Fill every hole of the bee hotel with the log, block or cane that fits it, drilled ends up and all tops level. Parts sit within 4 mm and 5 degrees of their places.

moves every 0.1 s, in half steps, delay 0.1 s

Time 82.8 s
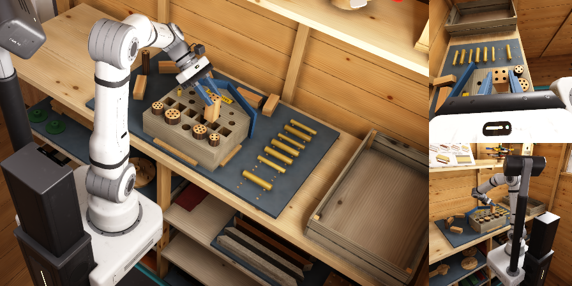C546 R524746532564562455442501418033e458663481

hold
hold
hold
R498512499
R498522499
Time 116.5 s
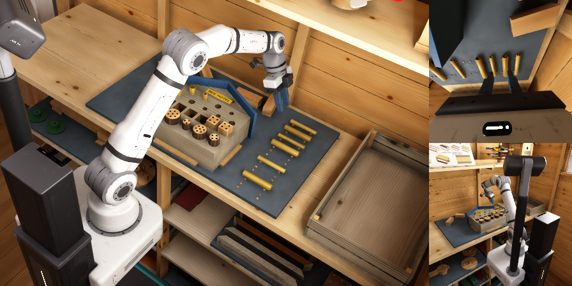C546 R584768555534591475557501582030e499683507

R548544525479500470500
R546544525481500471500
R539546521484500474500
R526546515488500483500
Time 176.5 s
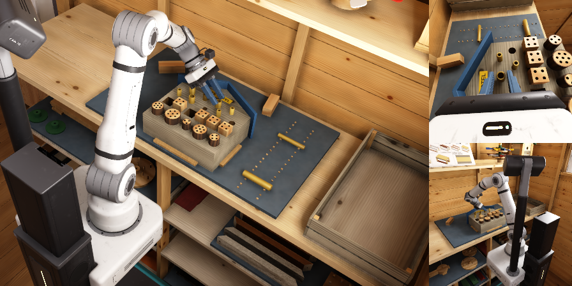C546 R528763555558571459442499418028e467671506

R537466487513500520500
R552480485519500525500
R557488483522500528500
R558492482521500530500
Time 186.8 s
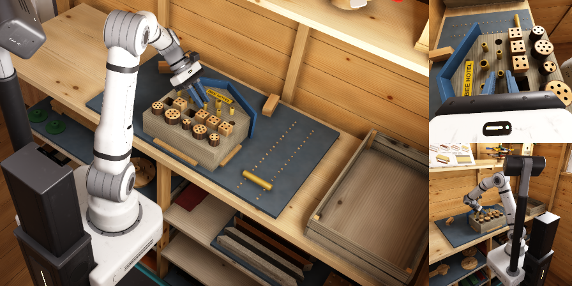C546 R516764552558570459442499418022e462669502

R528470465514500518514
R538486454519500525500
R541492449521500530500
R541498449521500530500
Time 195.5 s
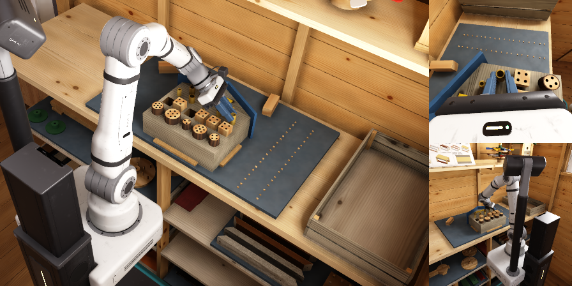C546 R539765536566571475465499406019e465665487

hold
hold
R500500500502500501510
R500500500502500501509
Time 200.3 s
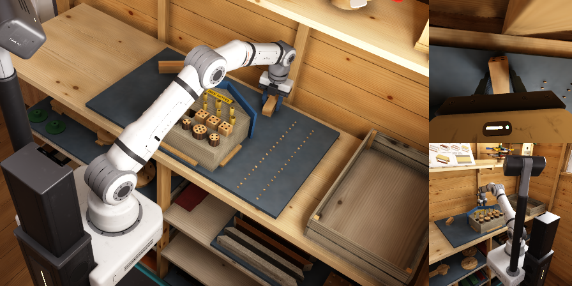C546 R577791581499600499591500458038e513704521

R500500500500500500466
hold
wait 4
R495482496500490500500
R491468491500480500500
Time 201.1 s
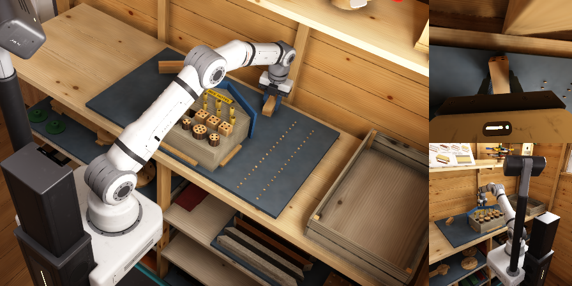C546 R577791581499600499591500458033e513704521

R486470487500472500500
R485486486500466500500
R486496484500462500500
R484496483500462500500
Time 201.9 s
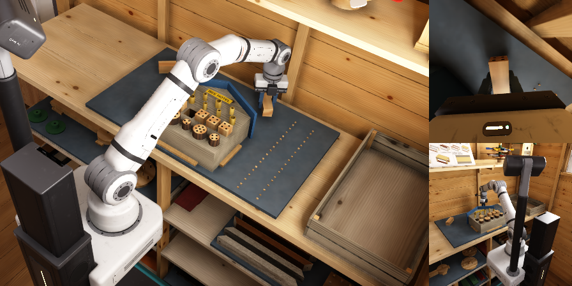C546 R571786575500600499600500506033e507695516

R484504483500464500500
R485506486500466500500
R488514488500474500500
R493524492500482500500
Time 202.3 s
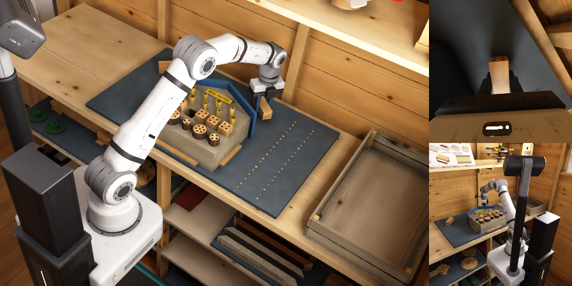C546 R568787572500600499594501533033e505691514

R497520496500490500500
R498512499
hold
hold
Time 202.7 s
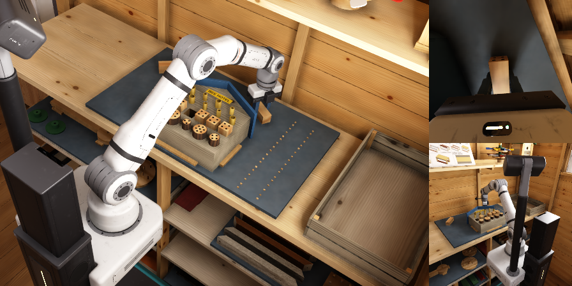C546 R567791571500600499591500542033e505692514

R500500500500500500516
hold
hold
hold
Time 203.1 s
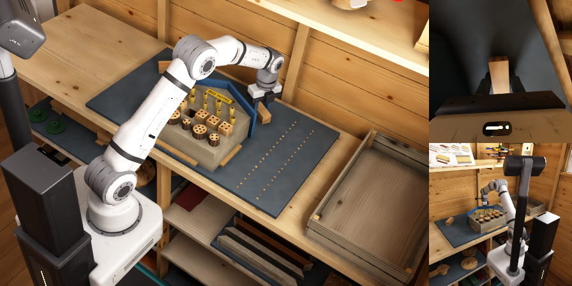C546 R567791571500600499591500542044e505692514

R500500500
hold
R500494500
R500468500
R500440500498500499500
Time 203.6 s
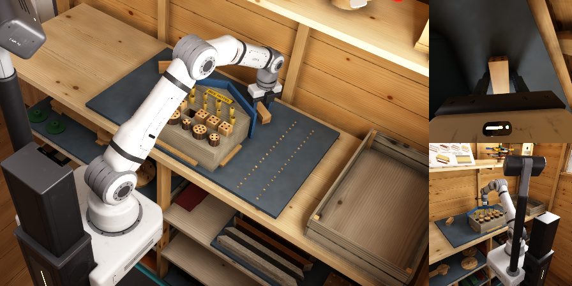C546 R567790571500600499591501542049e505692514

R499440502493500496500
R498458504485500495500
R496478507476500490500
R496488509471500486500
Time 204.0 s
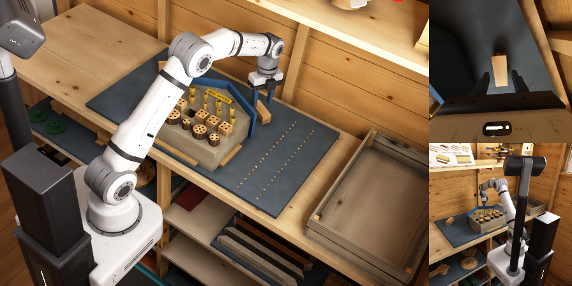C546 R567779572503600491591501542049e502690514

R495492511468500484500
R496494509468500484500
R496498509469500485500
R496496509469500485500
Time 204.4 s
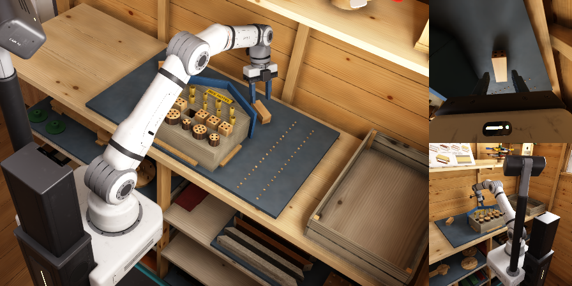C546 R566778574514594468591500542049e500695522

R496496509467500486500
R495498511469500487500
R496500509471500486500
R496500507473500487500
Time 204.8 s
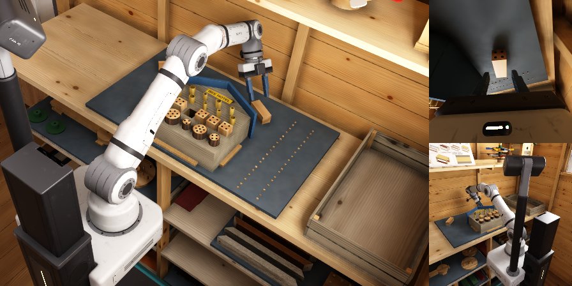C546 R564777576524582447591500542049e499703531

R496506507476500490500
R497512505484500492500
R496510503491500496500
hold
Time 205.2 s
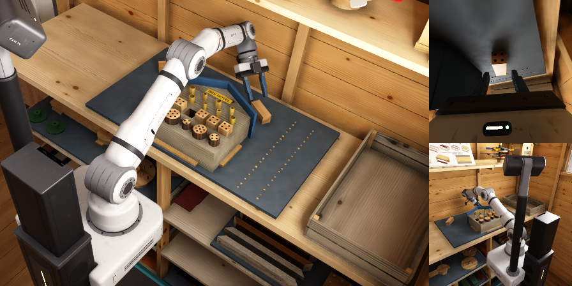C546 R564779578530571436591500542049e499712538

hold
hold
hold
hold
R501518498
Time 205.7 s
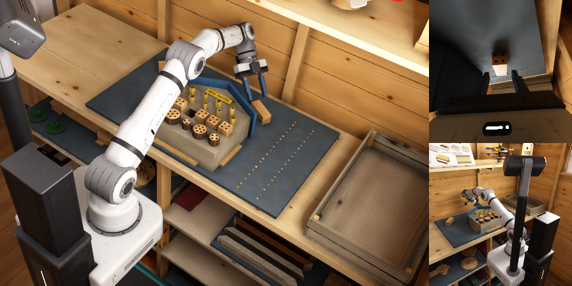C546 R564779578530570435591500542049e499712539

R501534498
R503542499
R500538500500500500493
R498528499
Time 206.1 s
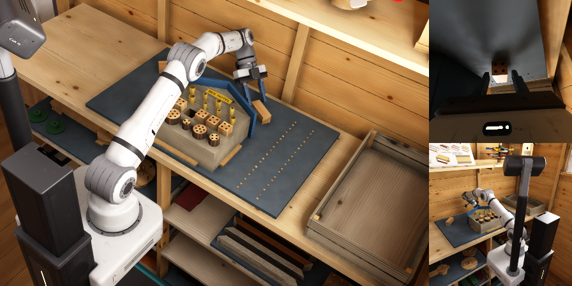C546 R564786577529570435591500542049e499715540

R500516500
R500506500
hold
R500500500500500500460
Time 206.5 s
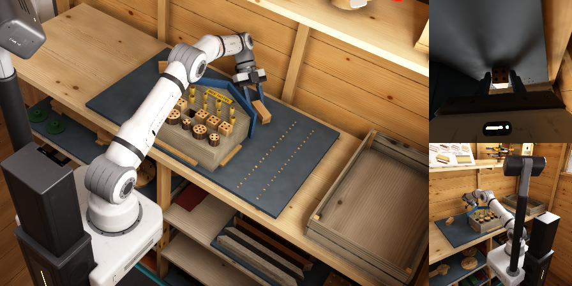C546 R564789577530570435591500542042e500716541

R500500500500500500460
R500500500500500500466
hold
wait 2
R491464496501498507500
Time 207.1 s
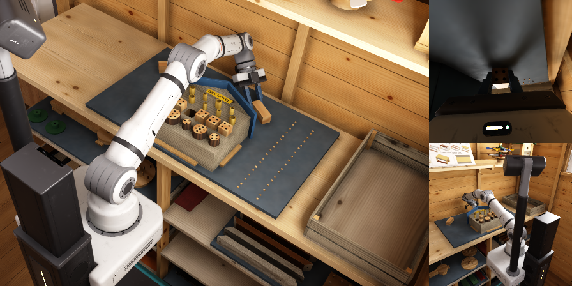C546 R564789577530570435591500542033e500716541

R485426490504498515500
R477402484506500519500
R473398482505500522500
R470398483506498525500
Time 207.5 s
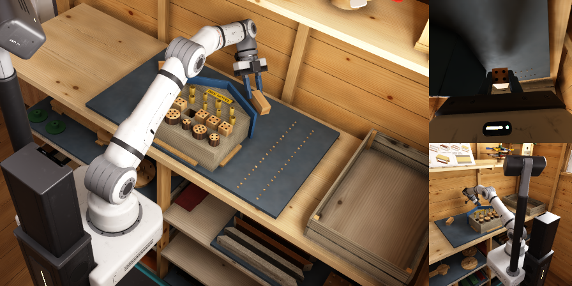C546 R560773575522575438590509543033e498708536

R469402481507498526500
R466422479508498529500
R463446480510498529500
R460462478514498531500
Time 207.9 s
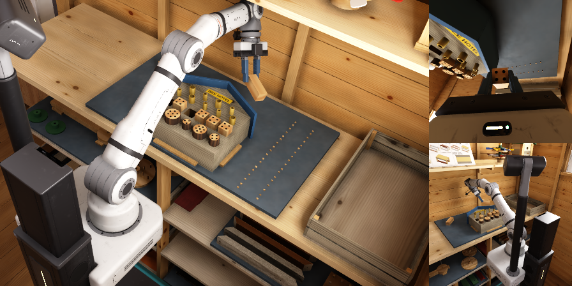C546 R553755571507582443586525545033e496698529

R457466474516498532500
R457470474517496533500
R455474478520496532500
R456480476523496531500
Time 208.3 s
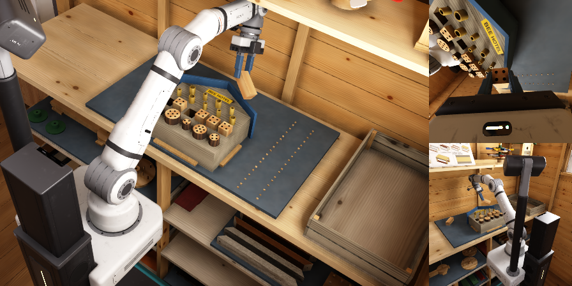C546 R545748567490587452578537550033e495690521

R454482475524496529500
R454486475526498528500
R455488478527498527500
R456488476528498525500
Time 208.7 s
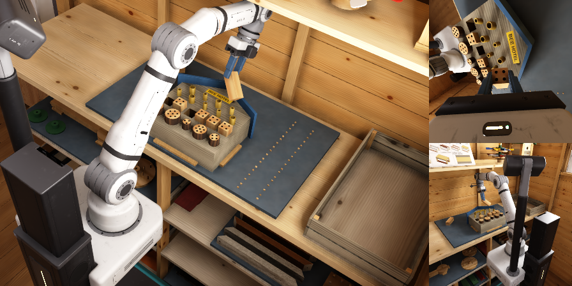C546 R534744561468590470566544561033e491681510

R456488476529498523500
R456488476532498520500
R456488476533498518500
R456488476533500518500
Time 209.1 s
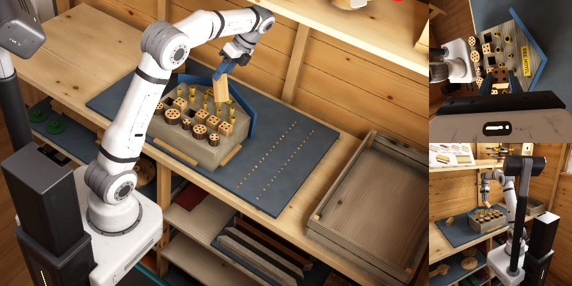C546 R524742556454588490558538572033e486673498

R458490477534500517500
R458494477534500512500
R458496477535502510500
R458500477536504509500
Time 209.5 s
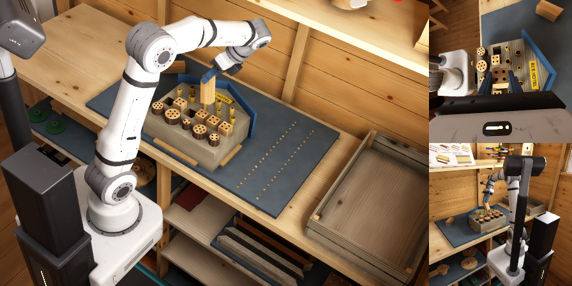C546 R514740551444582513555525580033e479667487

R460502478537504507500
R461506479534504503500
R469514482529504501500
R481532489517504502500
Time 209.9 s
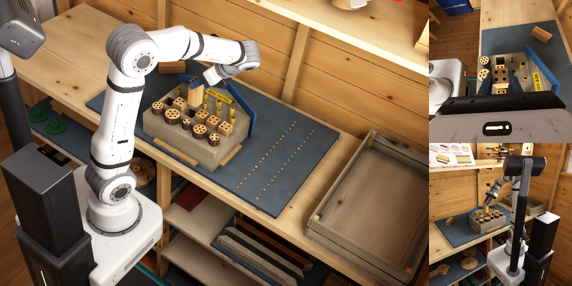C546 R506741546442573536557505582033e469664477

R495546497
R502534501
hold
hold
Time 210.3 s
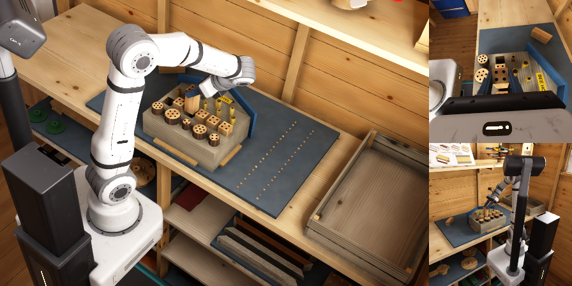C546 R504749545442570540558501582033e469663476

hold
R500510500
R500520500
R500522500
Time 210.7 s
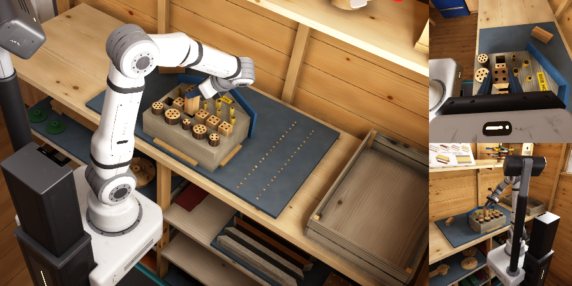C546 R504750545442571540558501582033e469663476

R500516500
R500508500
hold
R500500500
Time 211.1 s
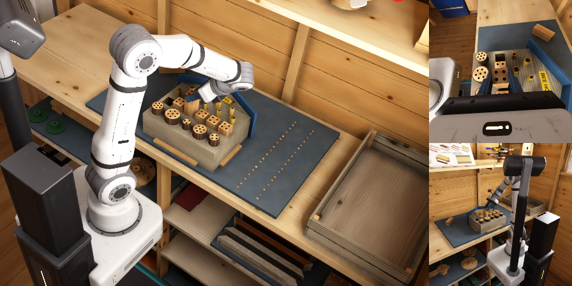C546 R504753545441570540558501582033e471664477

hold
R500502500
R500522500
R500542500
R500556500
R500558500
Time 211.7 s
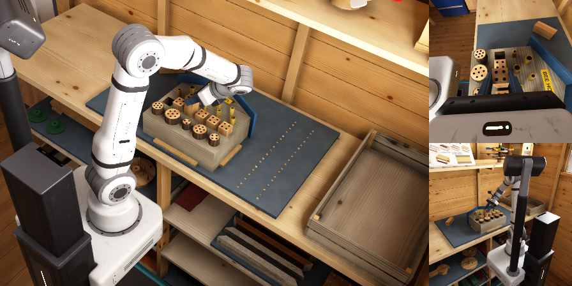C546 R504758545442571540558502582033e473664478

R501544498
R501528498
R501514498
hold
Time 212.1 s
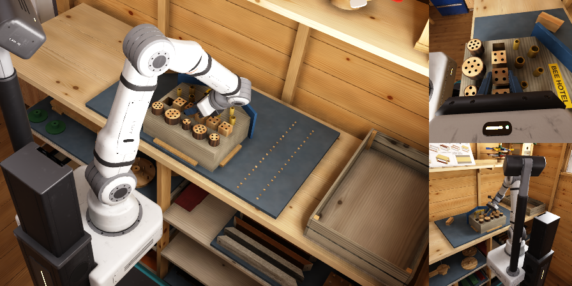C546 R504768545442571540558501582033e478666482

hold
R500500500500500500500
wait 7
R500500500500500500510
R500500500500500500508
hold
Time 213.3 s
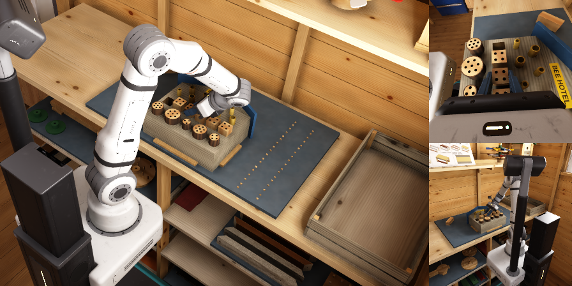C546 R504768545442570540558501582033e478666482

hold
R500492500
R500466500
R500444504499498497500
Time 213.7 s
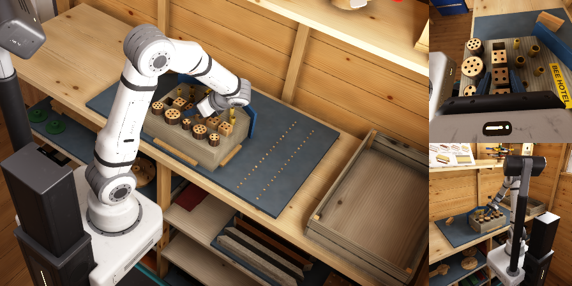C546 R504767545442570540558501582041e478666482

R496448527498492495500
R493464555498486495508
R491480582498478495500
R488486597497474492500
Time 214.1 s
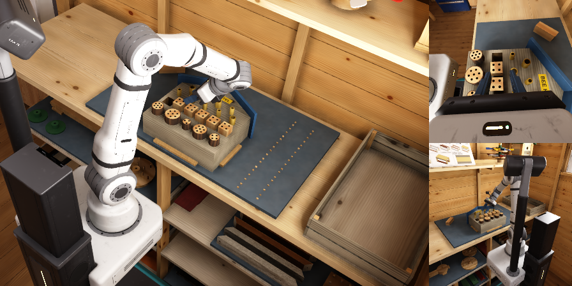C546 R503757551442573536553500585041e474665481

R487490605498474490500
R485494604498474490500
R488496603498474490500
R489498604501474489500
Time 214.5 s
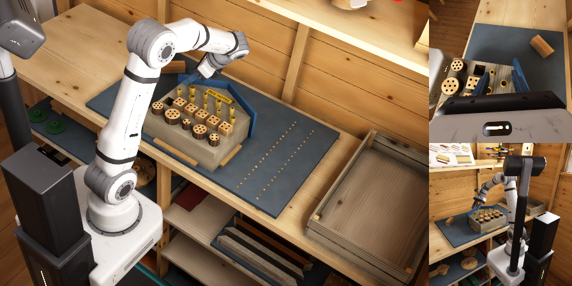C546 R500755573441578522535500594049e479670496

R488502603501474489500
R488510601498474490500
R488526597498476490500
R491544591500478491500
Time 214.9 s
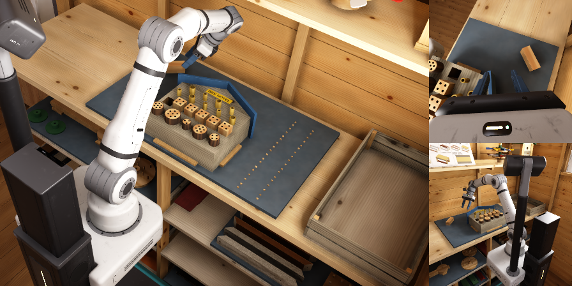C546 R498756596444582509515499599049e483680514

R491554587499478493500
R492560585499478493500
R491562582500478491500
R491558573500482491500
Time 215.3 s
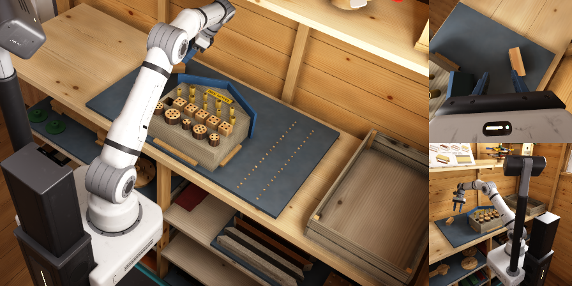C546 R496767616449586498497500600049e486697534

R494552557498486495500
R498542537499490497500
R498524517
R498506504503500499500
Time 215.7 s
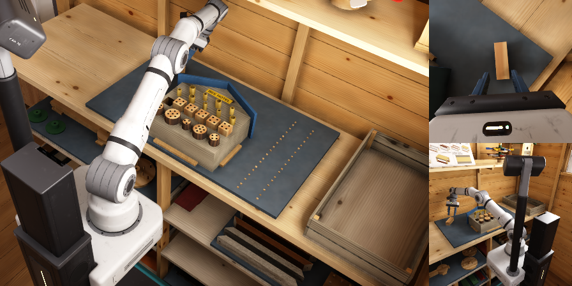C546 R494779628453588491485502599049e487716547

hold
hold
hold
hold
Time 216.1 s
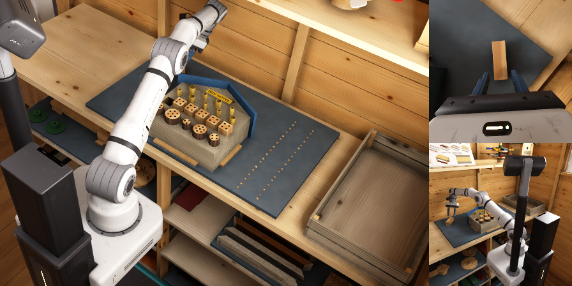C546 R494780629453588492485501599049e486716547

R501496498
hold
hold
hold
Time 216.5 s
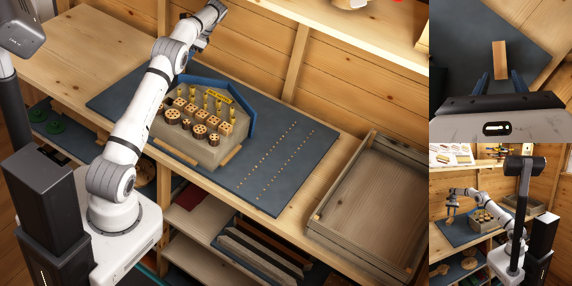C546 R494779629453588492485501599049e487716547

R500518500
R500536500
R500544500
R500538500500500500493
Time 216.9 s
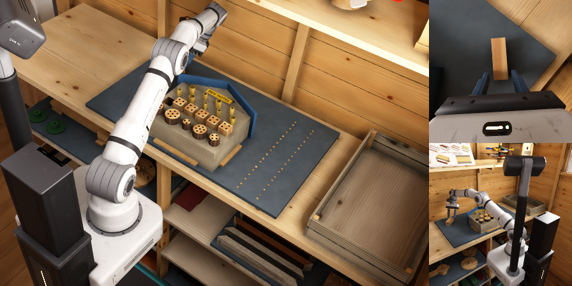C546 R494784629453588492485501599049e487717548

R500528500
R500518500
hold
hold
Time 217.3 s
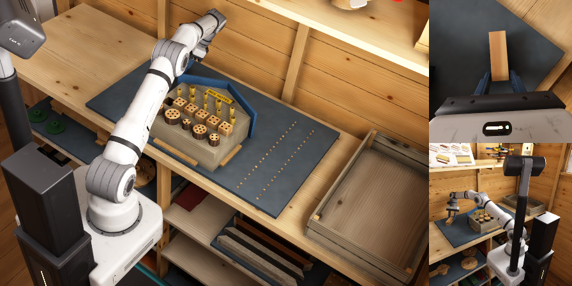C546 R494790629453588492485501599042e487719548

R500498500500500500460
R500500500500500500460
R500500500500500500466
hold
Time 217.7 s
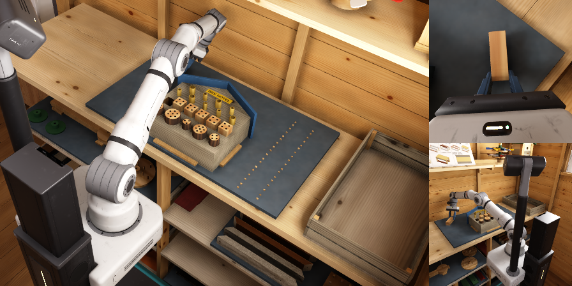C546 R494790629453588492485501599033e487719549

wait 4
R499472488499504493500
R499446475496506485500
R495436460494508475500
R495446451493512470500
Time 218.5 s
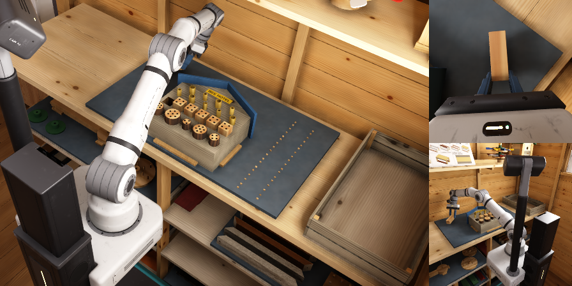C546 R494782625460591492488504599033e485712546

R495450446492512467500
R497450447490512466500
R497452447490512466500
R497454447492512467500
